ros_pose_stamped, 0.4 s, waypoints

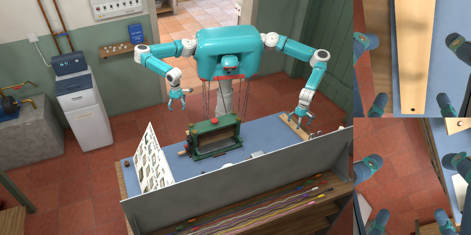R 404 -361 260, 1 1 -100, 66 -75 0, 86, tips 0 -50 123, 50 0 123, 0 50 123, -50 0 123. L 446 388 79, 0 0 -100, 91 -42 0, 95, tips 0 55 123, 54 0 123, 0 -54 123, -55 0 123. Base. Camera 1645 -314 1292, -74 -4 -67, 3 100 -8
right_pose: {position: {x: 0.4039, y: -0.3610, z: 0.2603}, orientation: {x: -0.936, y: -0.351, z: -0.007, w: 0.003}}
right_gripper: {position: 0.0860}
right_thumb: {thumb_x: 0.0000, thumb_y: -0.0497, thumb_z: 0.1233}
right_index: {index_x: 0.0503, index_y: 0.0000, index_z: 0.1232}
right_middle: {middle_x: 0.0000, middle_y: 0.0496, middle_z: 0.1230}
right_ring: {ring_x: -0.0502, ring_y: 0.0000, ring_z: 0.1229}
left_pose: {position: {x: 0.4459, y: 0.3877, z: 0.0792}, orientation: {x: -0.842, y: -0.540, z: -0.001, w: 0.001}}
left_gripper: {position: 0.0955}
left_thumb: {thumb_x: 0.0000, thumb_y: 0.0548, thumb_z: 0.1232}
left_index: {index_x: 0.0544, index_y: 0.0000, index_z: 0.1230}
left_middle: {middle_x: 0.0000, middle_y: -0.0541, middle_z: 0.1234}
left_ring: {ring_x: -0.0548, ring_y: 0.0000, ring_z: 0.1235}
base: {forward: 0.0000, left: 0.0000, turn_left: 0.000}

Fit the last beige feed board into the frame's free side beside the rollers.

right_pose: {position: {x: 0.4037, y: -0.3609, z: 0.2604}, orientation: {x: -0.936, y: -0.351, z: -0.006, w: 0.003}}
right_thumb: {thumb_x: 0.0000, thumb_y: -0.0499, thumb_z: 0.1225}
right_index: {index_x: 0.0497, index_y: 0.0000, index_z: 0.1237}
right_middle: {middle_x: 0.0000, middle_y: 0.0498, middle_z: 0.1238}
left_pose: {position: {x: 0.4478, y: 0.3876, z: 0.0243}, orientation: {x: -0.843, y: -0.538, z: -0.002, w: 0.000}}
left_gripper: {position: 0.0957}
left_thumb: {thumb_x: 0.0000, thumb_y: 0.0550, thumb_z: 0.1231}
left_index: {index_x: 0.0542, index_y: 0.0000, index_z: 0.1235}
left_middle: {middle_x: 0.0000, middle_y: -0.0545, middle_z: 0.1234}
left_ring: {ring_x: -0.0552, ring_y: 0.0000, ring_z: 0.1235}
base: {forward: -0.0001, left: 0.0000, turn_left: 0.000}
